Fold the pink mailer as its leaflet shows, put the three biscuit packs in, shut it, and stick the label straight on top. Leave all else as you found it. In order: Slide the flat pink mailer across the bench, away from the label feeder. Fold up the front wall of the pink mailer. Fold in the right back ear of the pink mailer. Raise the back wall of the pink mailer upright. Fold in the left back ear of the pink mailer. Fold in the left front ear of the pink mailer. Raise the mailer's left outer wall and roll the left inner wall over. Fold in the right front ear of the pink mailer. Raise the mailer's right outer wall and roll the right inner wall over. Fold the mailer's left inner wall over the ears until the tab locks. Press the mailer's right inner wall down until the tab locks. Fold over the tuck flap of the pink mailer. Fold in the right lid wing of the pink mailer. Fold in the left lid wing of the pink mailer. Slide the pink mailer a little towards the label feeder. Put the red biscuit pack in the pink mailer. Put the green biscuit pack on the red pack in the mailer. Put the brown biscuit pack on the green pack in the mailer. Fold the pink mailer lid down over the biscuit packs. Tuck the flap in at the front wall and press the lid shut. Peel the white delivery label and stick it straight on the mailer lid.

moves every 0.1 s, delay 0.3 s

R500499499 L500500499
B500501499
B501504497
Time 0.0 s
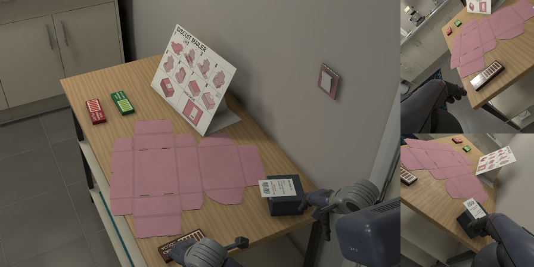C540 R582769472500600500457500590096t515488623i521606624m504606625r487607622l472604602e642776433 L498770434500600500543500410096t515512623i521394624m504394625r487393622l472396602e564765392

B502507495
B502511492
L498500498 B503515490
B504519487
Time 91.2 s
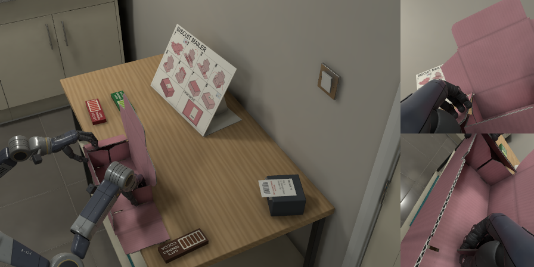C540 R446812529524597492483513598006t513540624i520553621m504570623r488573622l472574609e410788446 L404794571570571508440564452045t516484624i521425625m504423625r488429622l472427609e295826544

hold
L500501499500501499500t500501500i500498500m500498500r500498501l500497500
L499500499500502499500t500509501i500489501m500490501r500487501l500491500
L500500500498502500500t500518501i500480501m500481501r500479501l499477497
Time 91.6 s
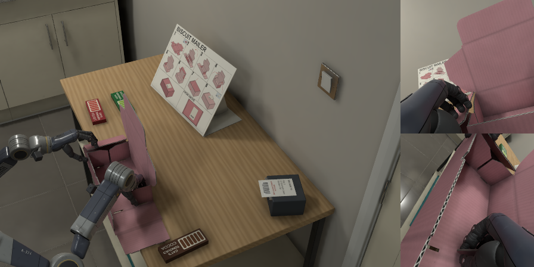C540 R446812529524597492483513598006t513540624i520553621m504570623r488573622l472574609e410788446 L404794572570571506441562448045t515485624i521425625m504423625r488429622l472428609e295826544

L502500500497503502500t500518500i500481500m500481500r500476499l500477496
L503499501496503503500t500514499i500488499r500484499
L504499502496502502500t500508498r500492499
L504499502496502502500t500502499
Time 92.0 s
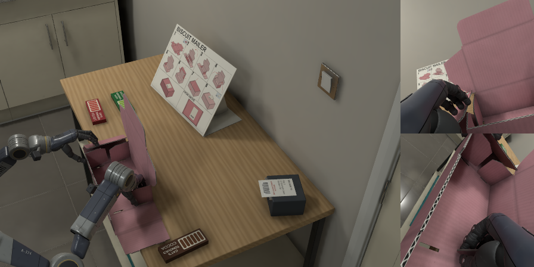C540 R446812529524597492483513598006t513540624i520553621m504570623r488573622l472574609e410788446 L404794572570571503441562448067t515495625i521413627m504412626r488416623l471415609e295826543

L504499502497503502500t500499500
L504500502497503502500t500498501
L504500502496502502500t500497501
L504500502496502502500t500496501
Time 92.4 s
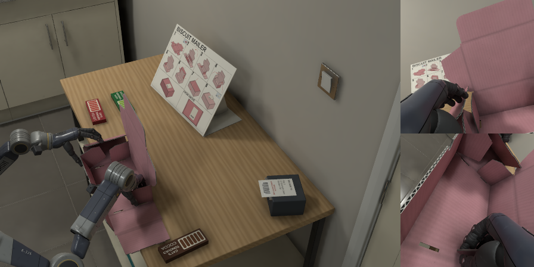C540 R446812529524597492483513598006t513540624i520553621m504570623r488573622l472574609e410788446 L405794572568573496436556447093t515509624i521401626m504401625r487400622l472401605e299826549

L505500503497502502500t500495501
L505500503497502503500
L504500503496503503500t500496501
L504500502497503501500t500496501
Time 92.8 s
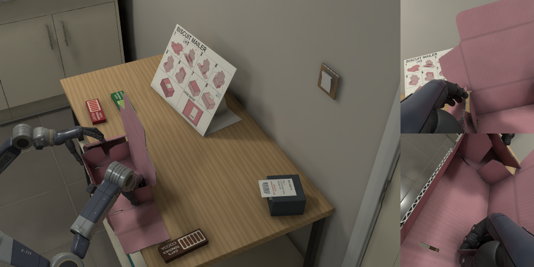C540 R446812529524597492483513598006t513540624i520553621m504570623r488573622l472574609e410788446 L406794573566575489433552447093t515508624i521401626m504401625r487400622l472401605e301825554

L504501502498502501500
L503501502498502501500i499499500
L502501501498502500500t500496500
hold
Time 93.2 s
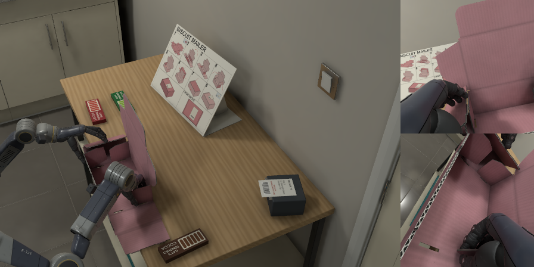C540 R446812529524597492483513598006t513540624i520553621m504570623r488573622l472574609e410788446 L407794574563576483429547447091t515507624i521401626m504401625r487400622l472401605e304824559

Lt499495500i500501500
hold
Lt499496501
L501500500
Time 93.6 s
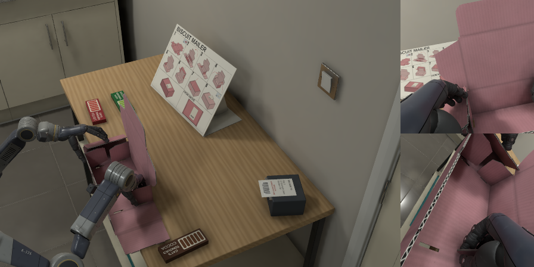C540 R446812529524597492483513598006t513540624i520553621m504570623r488573622l472574609e410788446 L408794574562576480428545448091t516506624i521400626m504401625r487400622l472401605e305824560

hold
L502501497502501497500t499496501
L504502493504502494500
L506502489503504496500
L507502487501505499500t500497501
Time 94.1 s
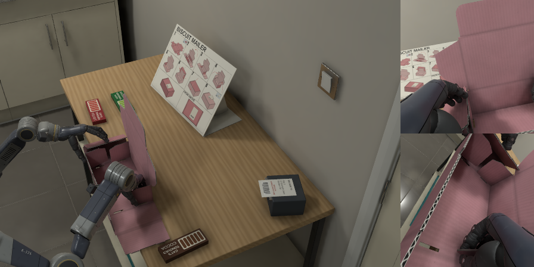C540 R446812529524597492483513598006t513540624i520553621m504570623r488573622l472574609e410788446 L408794574562576480428545448090t515506624i521401625m504401625r487400622l472401605e305824560

L509502486499505501500
L509502486498506502500
L509502487498507503500t501497501e508495517
L509502488498507505500t502498501e510494519
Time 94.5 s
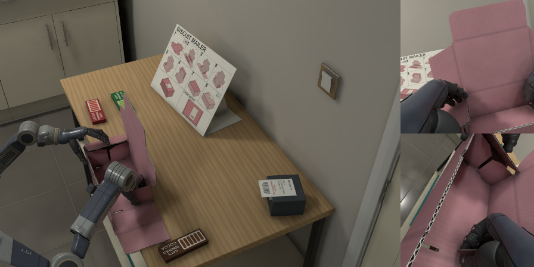C540 R446812529524597492483513598006t513540624i520553621m504570623r488573622l472574609e410788446 L410794571565573479428551453089t514505624i521401625m504401625r487400622l472401605e303825557

L509502490498506507500e513492519
L509503490498506508500t502498500e515491519
L508504491498505508500i500502500m500501500r500506500l500503502e515492518
L508505492498504508500t500492502i500505501m500503500
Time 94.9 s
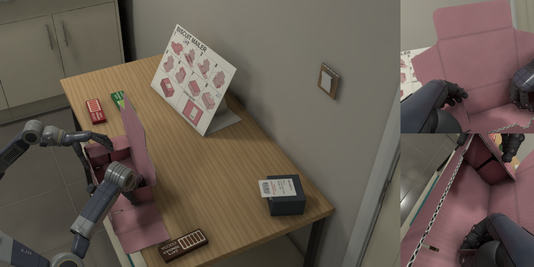C540 R446812529524597492483513598006t513540624i520553621m504570623r488573622l472574609e410788446 L413795565559576471421546460090t514505625i521401625m504401625r487400622l472401605e307823564

L507506493499504508500t500487502i500506501m500504500
L507508493499504509500t500491502i500503501m500502500
L506510494499504510500t501494501r499510502l501500500
L505508497500502509500t501498500i500499499l500501501
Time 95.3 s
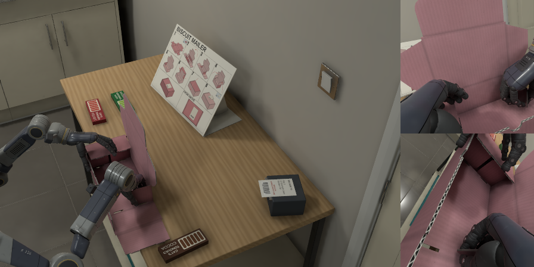C540 R446812529524597492483513598006t513540624i520553621m504570623r488573622l472574609e410788446 L416795562549580466414537464088t515506625i521403626m504402625r488397620l472404607e313819571

L504507498499501507500t501499500i500498499m500499500
Lt501500500
Lr499504500l498504502
hold
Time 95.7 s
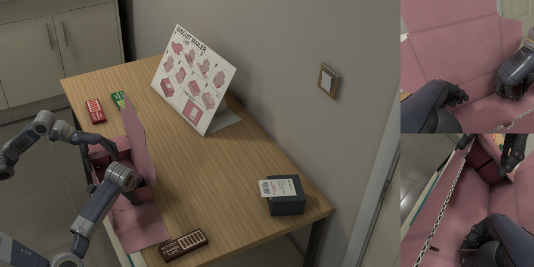C540 R446812529524597492483513598006t513540624i520553621m504570623r488573622l472574609e410788446 L417796560539586465409528469082t514502625i521406627m504404625r489404621l474403606e319815577

L502507499498500502500t501500500i500499500
L498505500501500499500
L495502502504499497500
L495501505505498499500t500501500i500498500m500498500r499494501l498497499
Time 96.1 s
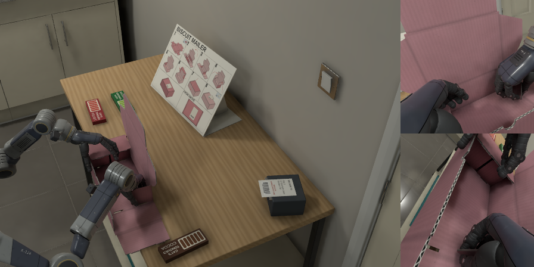C540 R446812529524597492483513598006t513540624i520553621m504570623r488573622l472574609e410788446 L417796560537586466409527469085t515504625i521404626m504403625r489406621l474403606e319814577

L495500508505496501500i501500500m500499500r499502501l499502501
L495500509506494503500r499504500
L496500507507493504500t499496500i500502500m500502500
L497500507507492504500t499495500m500501500r499494500l499496498
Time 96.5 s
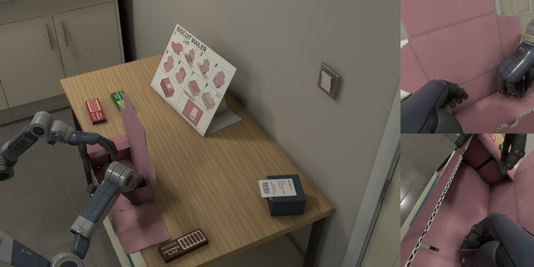C540 R446812529524597492483513598006t513540624i520553621m504570623r488573622l472574609e410788446 L415796561540587473410532469088t516505625i521402626m504402625r489403622l473403606e317816576

L498500507508492504500i499501500m500501500r500501500l500501501
L498501507509492506500t499498500m500501500
L498501506510492507500l500503501
L498500506511492506500t499500500
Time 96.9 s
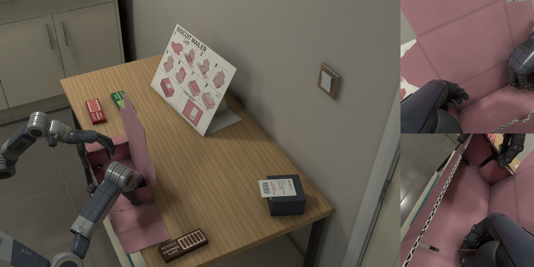C540 R446812529524597492483513598006t513540624i520553621m504570623r488573622l472574609e410788446 L413796566538592487413531463085t516503625i521404626m504403625r488404622l472404607e319815577

L498500506510492505500i500499500
L498500506508493504500
L498500505506494503500m500499500
L498500504505495502500
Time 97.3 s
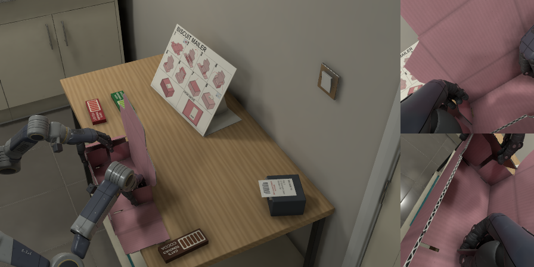C540 R446812529524597492483513598006t513540624i520553621m504570623r488573622l472574609e410788446 L412796569530595505415530457085t516504625i520404626m504404625r488408621l472407607e324812579

L499501503503496501500t499500500
L500501502501498501500
hold
hold
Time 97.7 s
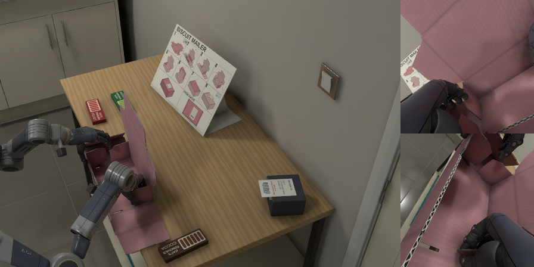C540 R446812529524597492483513598006t513540624i520553621m504570623r488573622l472574609e410788446 L410796572526595516418530452086t515505624i521403626m504403625r488408621l472406607e328810580

L496493496e504495504
L492485493e509491506
L490477492500501500500
L491474493500503501500
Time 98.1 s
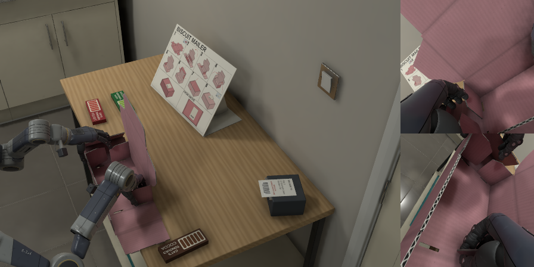C540 R446812529524597492483513598006t513540624i520553621m504570623r488573622l472574609e410788446 L410796572525595517418530451087t515506624i521403626m504403625r488408621l472406607e328809580

L502479499500511504500i500498500m500498500r499492500l500494497
L514488506500520507500t500501500i500497500l500495498
L522495511499524507500m500498500r500494500
L524498512499524506500
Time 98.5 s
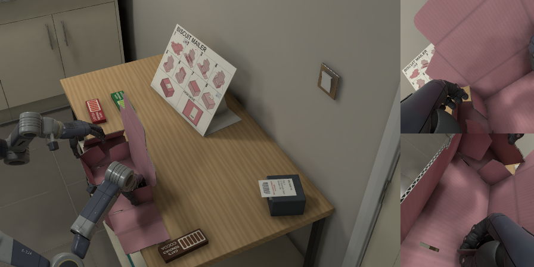C540 R446812529524597492483513598006t513540624i520553621m504570623r488573622l472574609e410788446 L406786569525596516416529455087t515505624i521403626m504403625r488408622l472407607e333804583

L520499509500520505500l500499499
L514499506500514503500
L507500503
Ll500499500
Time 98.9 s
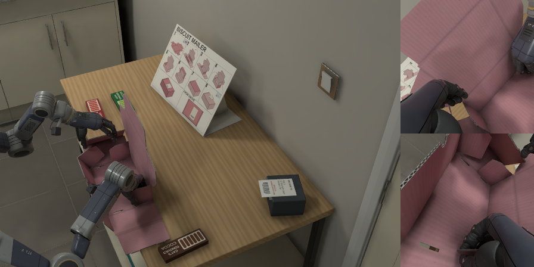C540 R446812529524597492483513598006t513540624i520553621m504570623r488573622l472574609e410788446 L415783574518598508403519486090t515506624i521400626m504401625r488400622l472402605e336798588

L501501499500500500500
hold
L501500499500501500500t500496500i500503500m500504500r500504500
L502499499501505501500t500488500i500511500m500512500r500512500l500507503
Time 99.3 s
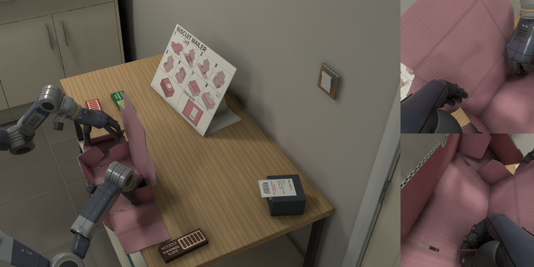C540 R446812529524597492483513598006t513540624i520553621m504570623r488573622l472574609e410788446 L417783575517598506402517495090t515506624i521400626m504401625r488400622l472400604e336796590

L504499499501510502500t500488500m500512500r500512500l501510504
L505498498502516503500t500489500i501509500m500512500r500512500
L506497498503519504500t500489500i500510500m500512500r500512500l500510502
L506496497503520503500t500489500i500510500m500512500r500512500l500514501e505485508
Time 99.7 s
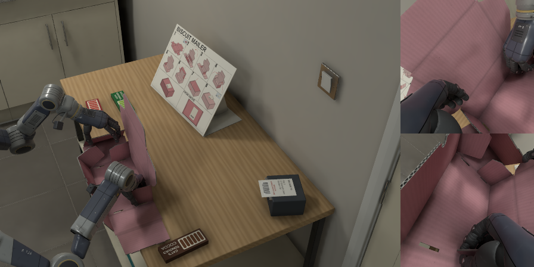C540 R446812529524597492483513598006t513540624i520553621m504570623r488573622l472574609e410788446 L417783574516598506401516501074t515498625i520408626m504409625r488409622l472404607e337796590

L506497497503520503500t500490500i500510500m500505500r500505500l500512500
L506498499503520503500t500498500i500505500m500505500r500505500l500503499
L507499499504520503500t500498500i500505500l500502500
L507501501505520501500t500498499i500503499m500501499
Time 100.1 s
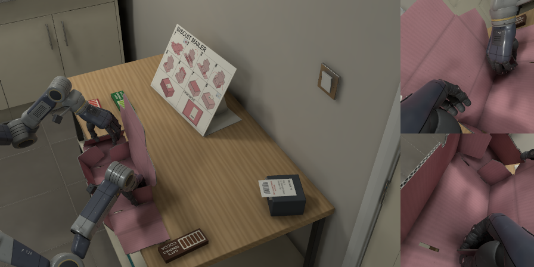C540 R446812529524597492483513598006t513540624i520553621m504570623r488573622l472574609e410788446 L420781574513599506405511529047t515484625i521421626m504424625r488423622l473421610e339790593

L507504504506520500500t501489498i500507498m500503499l500502500
L507507506507519500500t500498500i500502500m500501500
L507509506506518499500t501494499i500504500m500503500
L504515507504514499500t500504501i500497501m500499501
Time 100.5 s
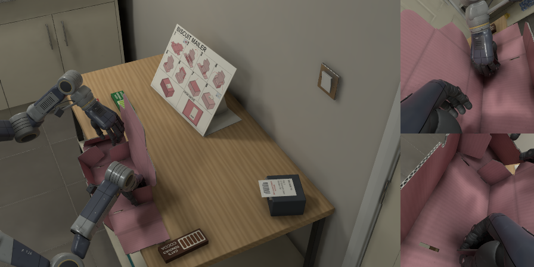C540 R446812529524597492483513598006t513540624i520553621m504570623r488573622l472574609e410788446 L422781574512599509418505558038t515480624i521427625m504427625r488427622l473424609e342785594

L501521508502508500500
L499523509501504500500i500497500m500498500
L499523509500501500500
L500524508
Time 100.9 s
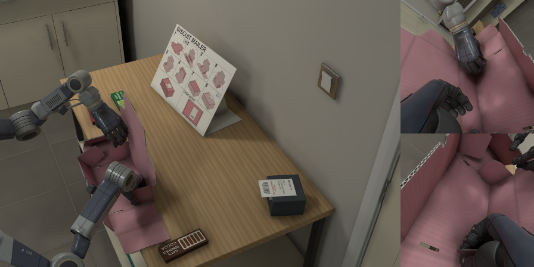C540 R446812529524597492483513598006t513540624i520553621m504570623r488573622l472574609e410788446 L424787577515598513434500576033t515477624i521429625m504428625r488427622l473424609e343783594

L500525506
L500525503
L500524501
L500518500
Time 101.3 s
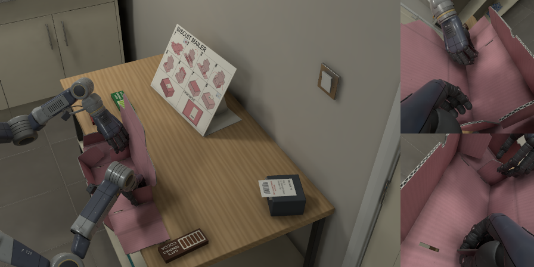C540 R446812529524597492483513598006t513540624i520553621m504570623r488573622l472574609e410788446 L424797581516598513436500577037t515479624i521427625m504427625r488427622l473424609e340788594

L500512499
L501507499
hold
hold
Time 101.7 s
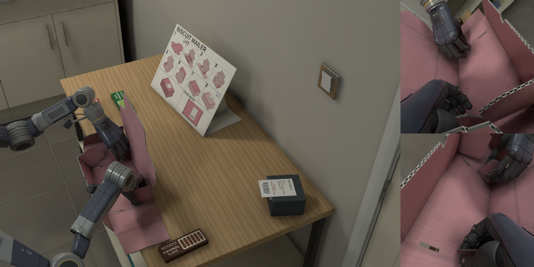C540 R446812529524597492483513598006t513540624i520553621m504570623r488573622l472574609e410788446 L424806582516598513436500577037t515479624i521427625m504427625r488427622l473424609e336793592

hold
Li501505501
Li501511498
Lt501492500i501511498
Lt500489501i500510497
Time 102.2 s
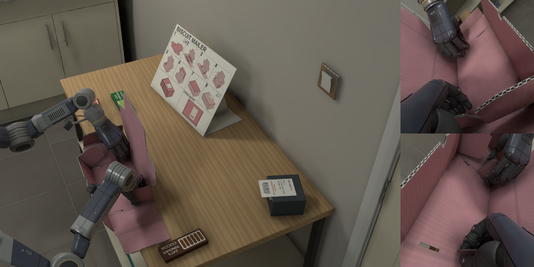C540 R446812529524597492483513598006t513540624i520553621m504570623r488573622l472574609e410788446 L424807582516598513436500577037t515479624i521427625m504427625r488427622l473424609e336794591

Li500510496
Li499510496
Li499510496
Li499509495
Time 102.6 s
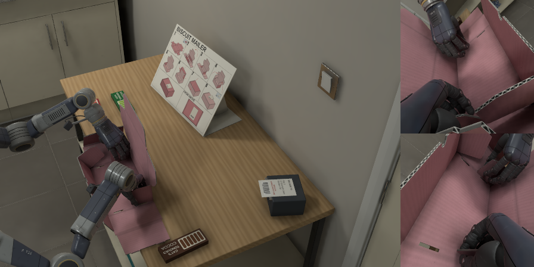C540 R446812529524597492483513598006t513540624i520553621m504570623r488573622l472574609e410788446 L424807582516598513436500577022t516471625i522441623m504427625r488427622l473424609e336794591

Li499509495
Li499509495
Li499509495
Li499509495
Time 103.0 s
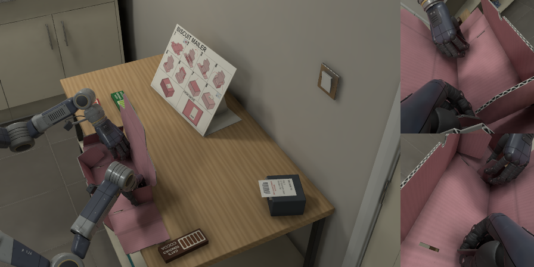C540 R446812529524597492483513598006t513540624i520553621m504570623r488573622l472574609e410788446 L424807582516598513436500577015t515468625i521450619m504427625r488427622l473424609e336794591

hold
L500503499502500502500i499508495
L501506497504500503500
L502508497505500504500
L502509497505500504500
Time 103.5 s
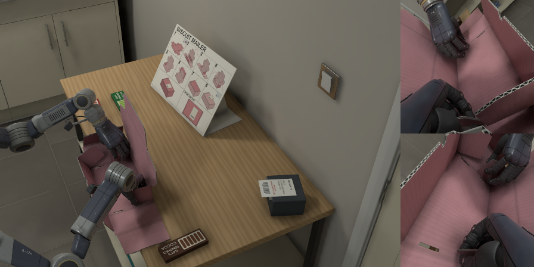C540 R446812529524597492483513598006t513540624i520552621m504570623r488573622l472574609e410788446 L424808581515598513436500577014t515468625i521452618m504427625r488427622l473424609e336794591

L502510496505500504500t501498499
L502511496505500504500i500503498
L502511498503500503500t503496499i500503498
L501510499t503495499
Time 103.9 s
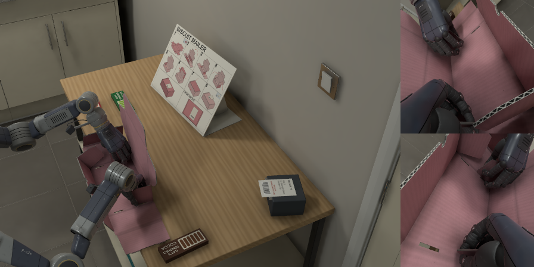C540 R446812529524597492483513598006t513540624i520553621m504570623r488573622l472574609e410788446 L425810580510597520436491576012t514470626i520458614m504427625r488427622l473424609e338793591

L500510500t503494500l499501500
Lt504493499i500502499
hold
hold
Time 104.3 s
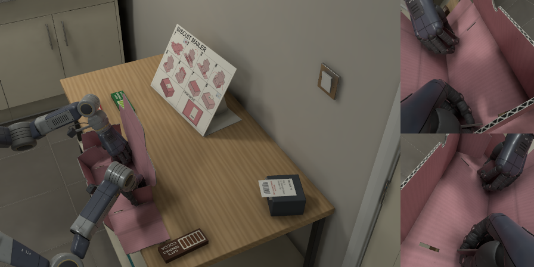C540 R446812529524597492483513598006t512540624i520553621m504570623r488573622l472574609e410788446 L425812579508597524437486576013t514471625i520460613m504428624r488427622l473425609e339792590

Rt501503499i500496498m500501500
Rt500499500i500499500m500499500 L500511501
Rt500498500i500501500m500502500r500502500l500502500 L500513501
Rt500497500i500503500m500503500r500503500l500503500 L499514501i500503498
Rt500495501i500504501m500505501r500505500l500505500 L499515501i500504497m500499501
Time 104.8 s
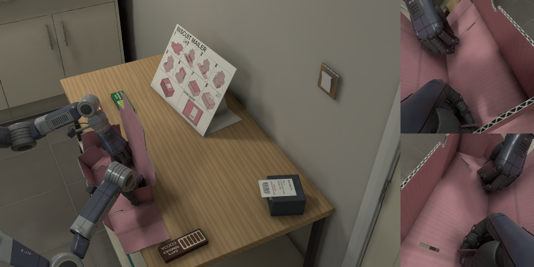C540 R446812529524597492483513598006t512540624i520553621m504570623r488573622l472574609e410788446 L425812579509597524437487576012t514471626i520459613m504428624r488427622l473425609e339793590

Rt501485501i500512503m500510502r500508500l500508500 L499515501i500505497
Rt503469501i500526505m500519503r500514500l500514499 L499516501
Rt504463499i501536504m501522502r500513500l500513498
Rt503477499i501538504m501526502r500506500l500505499 L499516502
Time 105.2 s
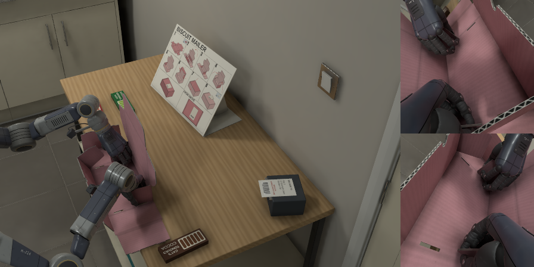C540 R446812529524597492483513598007t512540623i520554620m504571622r488576622l472578609e410788446 L425812579510597524437487576013t514472626i520460612m504429623r488427622l473426609e339793590

Rt500496500i501542502m501529501r500499500l501498501 L499517502
Rt499506501i501542500m501526500r500495500l500496501
Ri502542498m501523500r500494500l500497500 L499518502
R499511504i503540496r500495500l500496500
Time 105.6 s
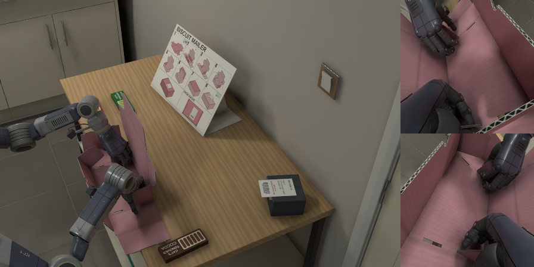C540 R447812527524597492483512598053t516506623i520564621m504583623r487590622l472591608e410789445 L425812579509597524436487576013t514473626i520461612m503430623r488427622l472426609e339793590

R498498503i503537496m501508500l500497500
R497479502i504526496m500490502
R497456500i501491503m499481502
R497453493500506502500i499472506m499480501 L498517503
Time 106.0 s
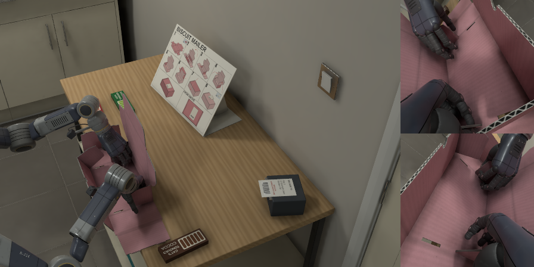C540 R447811527523597494483510598073t515511624i519589623m505611623r488584622l473586609e410789445 L425812579509596525436487576013t514473626i520461612m503430623r488427622l472426609e339793590

R500467484503517506500i498473504m499486500e504489489
R504483476505525509500i499484501m500491500
R505493473507528510500i499494500m500493500
R505498472507529510500m500495500
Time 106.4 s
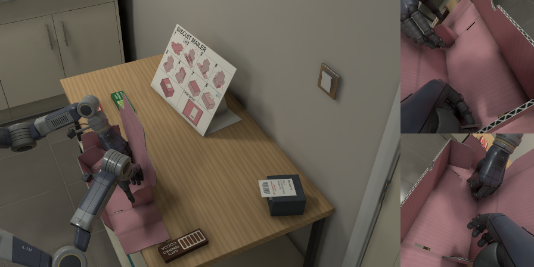C540 R445796526521597491486512598069t514512624i522598624m504594625r488583622l473584609e414781447 L425812579509597524437487576013t514473626i520461612m503429623r488427622l473426609e339793590

R505498472506529510500
R505498472506529511500
R504499472507529511500
R504499476506525509500e490510484
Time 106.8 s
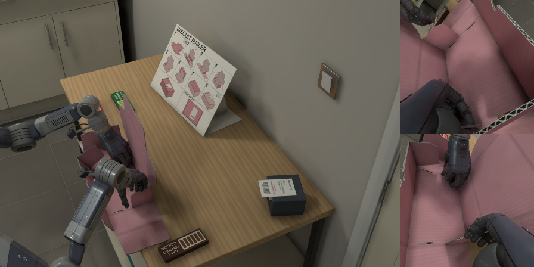C540 R446791515504600496526503597056t515512624i521583625m504583625r488583622l473584609e411785438 L425812579509597524437487576013t514473626i520461612m504430623r488427622l473426609e339793590

R503500483504519506500
R502500490502512504500
hold
hold
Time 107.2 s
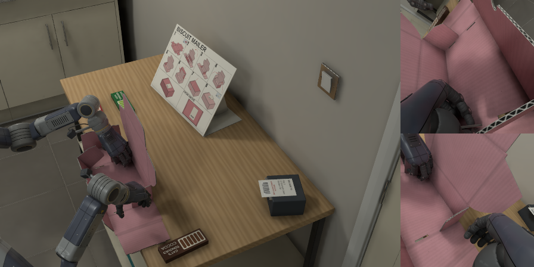C540 R447790503489599508563501578055t515512624i521582625m504582625r488583622l473584609e406791430 L425812579509597524437487576013t514473626i520461612m504430623r488427622l473426609e339793590

hold
hold
hold
R501501502
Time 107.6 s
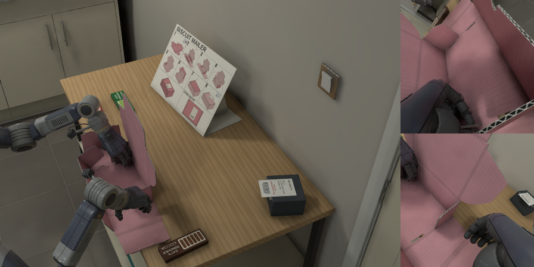C540 R448790500487599511571502571055t515512624i521582625m504582625r488583622l473584609e405792429 L425812579509597524437487576013t514473626i520461612m504430623r488427622l473426609e339793590

hold
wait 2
Re501496494
Re502488485
Re503482480
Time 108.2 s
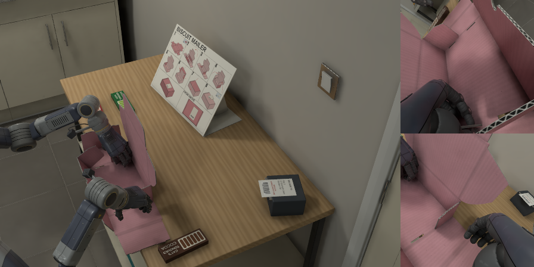C540 R448790500487599511571502571055t515512624i521582625m504582625r488583622l473584609e405792429 L425812579509597524437487576013t514473626i520461612m504430623r488427622l473426609e339793590

Re502480477
Re502478479
Re501483484
hold
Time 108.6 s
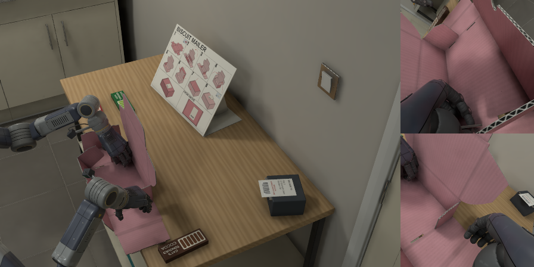C540 R448790500487599511571502571055t515512624i521582625m504582625r488583622l473584609e406787424 L425812579509597524436487576013t514473626i520461612m504430623r488427622l473426609e339793590

hold
hold
R494510497501506501500
R487521491503512502500
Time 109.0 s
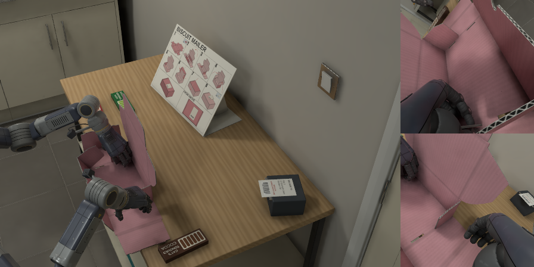C540 R448790500487599511571502571055t515512624i521582625m504582625r488583622l473584609e407780417 L425812579509597524436487576013t514473626i520461612m504430623r488427622l473426609e339793590

R481530487504517502500
R478534488504520502500e466535486
R477531502504518502500e474529496
R478524518503512501500
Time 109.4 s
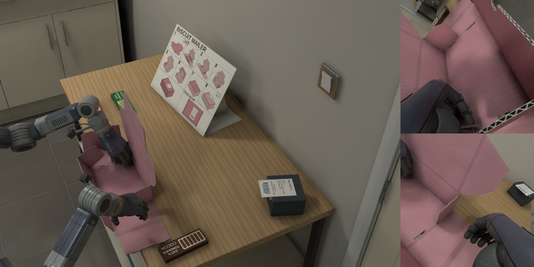C540 R444796497487598516579501561055t515512624i521582625m504582625r488583622l473584609e403785415 L425812579509597524437487576013t514473626i520461612m504430623r488427622l473426609e339793590

R483514524501506501500
R492506522
R509503518
R522501515
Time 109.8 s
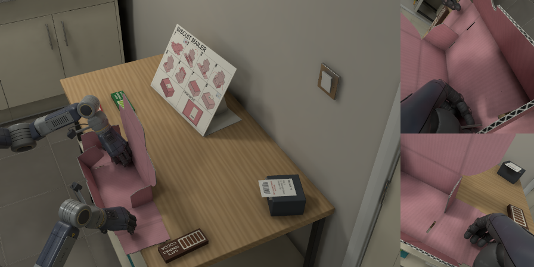C540 R434808500489596524591500542055t515512624i521582625m504582625r488583622l473584609e392798413 L425812579509597524436487576013t514473626i520461612m504430623r488427622l473426609e339793590

R524500514
R520500515t501501500e514489510
R515499518
R512496520
